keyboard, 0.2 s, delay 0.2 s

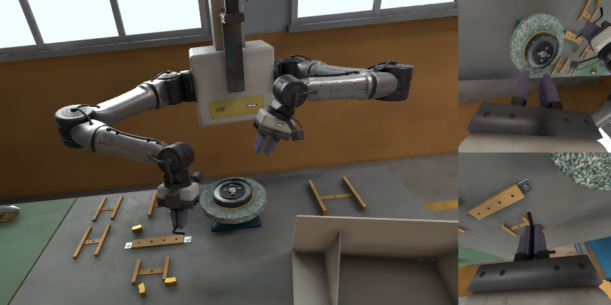R -177 524 573, -7 96 -29, 97 0 -22, 5. L 59 401 711, -44 89 -10, -87 -45 -20, 22. Base. Camera 627, -4 49 87, 100 9 0

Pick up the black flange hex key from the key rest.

R> d21 r11 w16 k4 q18 l2 x5 L> a10 r5 s8 k1 e2 j6
